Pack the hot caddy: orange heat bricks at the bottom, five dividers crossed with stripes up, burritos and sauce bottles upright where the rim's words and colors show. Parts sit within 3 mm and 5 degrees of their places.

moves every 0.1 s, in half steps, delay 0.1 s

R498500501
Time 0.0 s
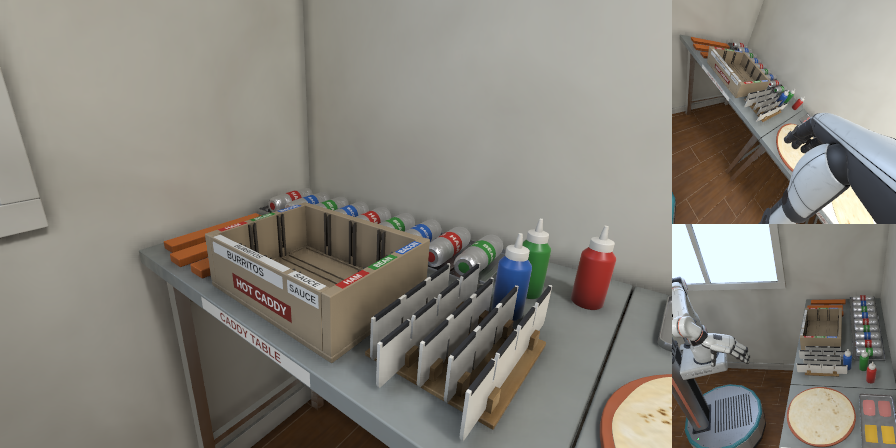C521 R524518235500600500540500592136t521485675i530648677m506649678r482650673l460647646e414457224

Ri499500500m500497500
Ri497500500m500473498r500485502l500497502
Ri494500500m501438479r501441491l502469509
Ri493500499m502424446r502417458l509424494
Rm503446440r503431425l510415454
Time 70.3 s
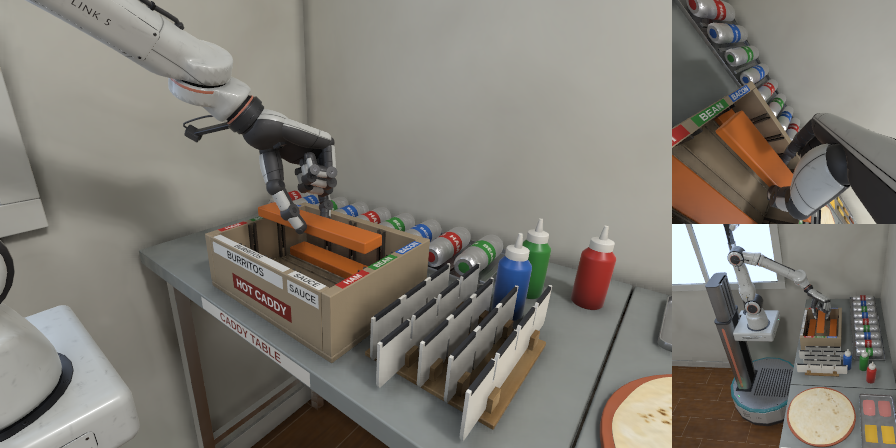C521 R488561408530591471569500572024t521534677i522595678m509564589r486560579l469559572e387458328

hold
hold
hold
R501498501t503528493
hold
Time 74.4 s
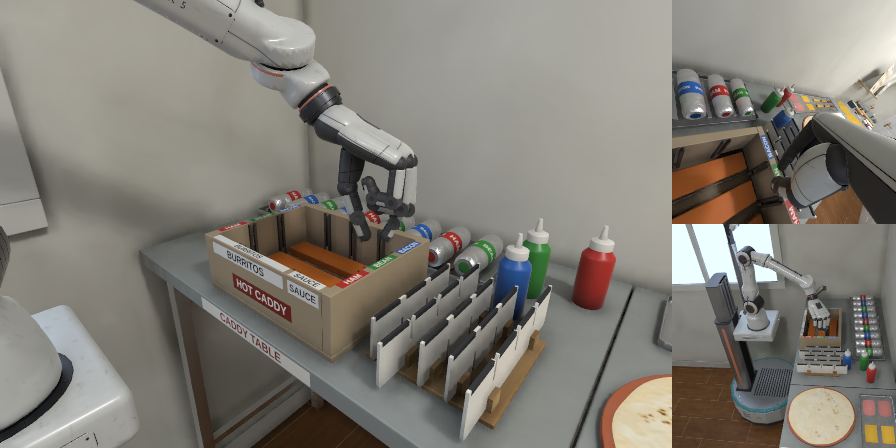C521 R515559386500600492599499486002t521549677i522583678m509562606r486557594l470555585e399457339

R534496467511536495500
R534498467511536495500
R534502467510536493500
R533506468510536493500
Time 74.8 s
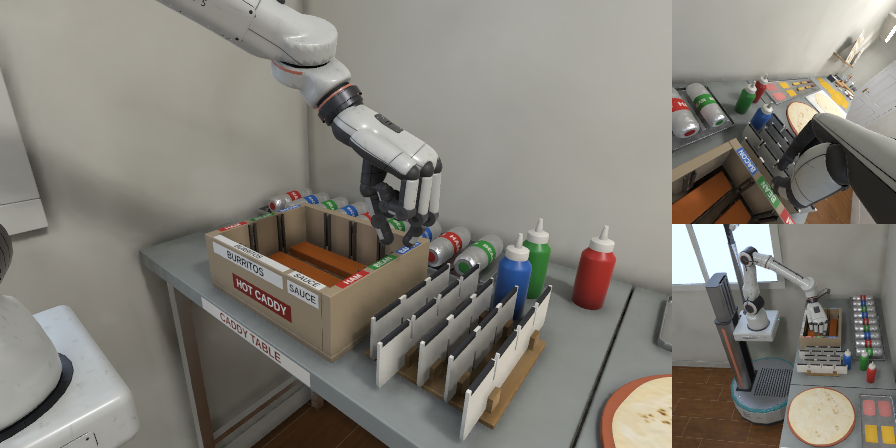C521 R522558379502600501592499460002t521549677i522583678m509562606r486557594l470555585e403458341

R533510468510536490500
R533514468510536490500
R530526468509534492500
R529536469507534490500
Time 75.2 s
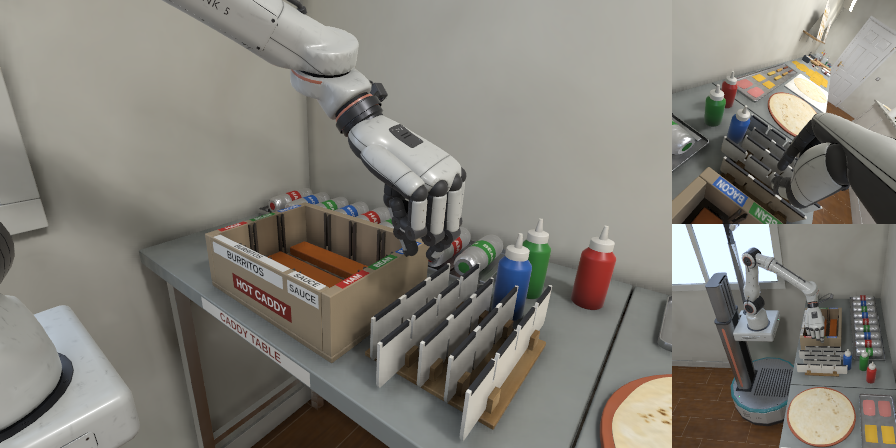C521 R530561373509599508577498436002t521549677i522583678m509562606r486557594l470555585e408459343

R523548478506526492500
R514552486503516494500
R504534493500508497500
hold
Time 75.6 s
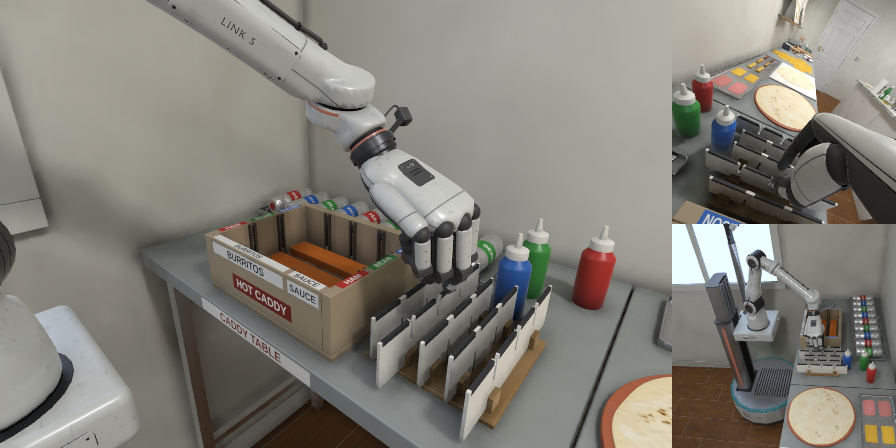C521 R535571369514598510565498424002t521549677i522583678m509562606r486557594l470555585e416461346

hold
hold
hold
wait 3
R497514500
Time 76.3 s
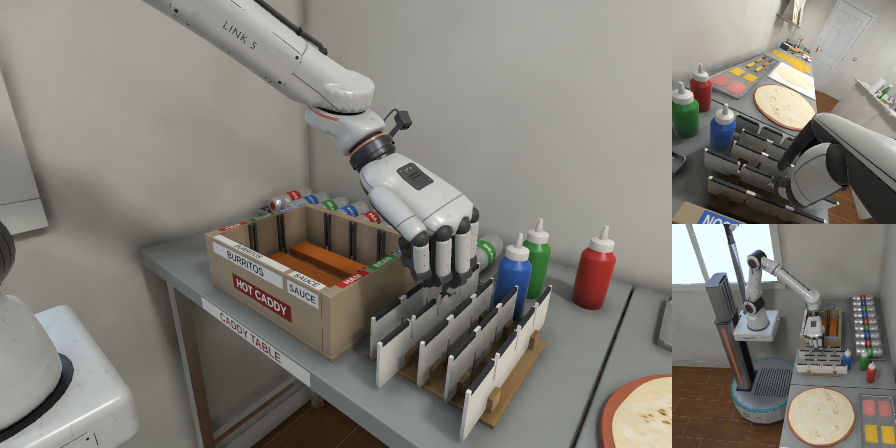C521 R535571369515598509565497424002t521549677i522583678m509562606r486557594l470555585e417461346

R497528500
R499534499499500499500
R499528499t500504500i500497500
R499518499t500506500i500495500
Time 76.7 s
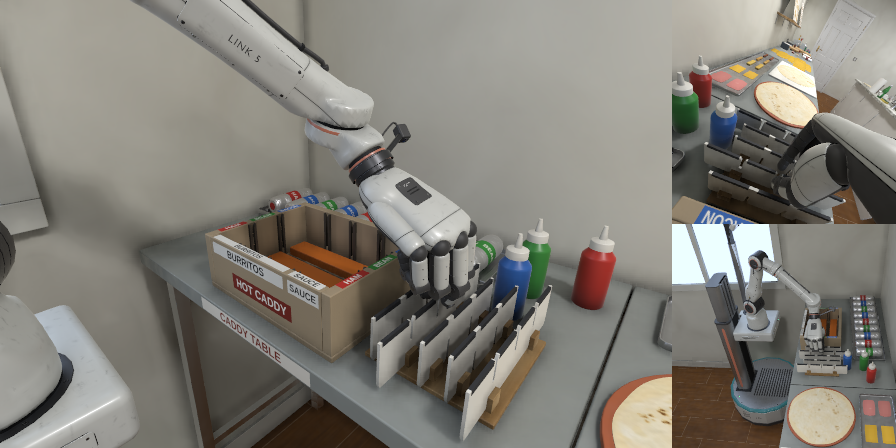C521 R535577369515598509565496424002t521549677i522583678m509562606r486557594l470555585e419462347

R500506500t500506500
R499500499t500506500i501495500
Rt500505500i501495500
Rt500501499i500499499
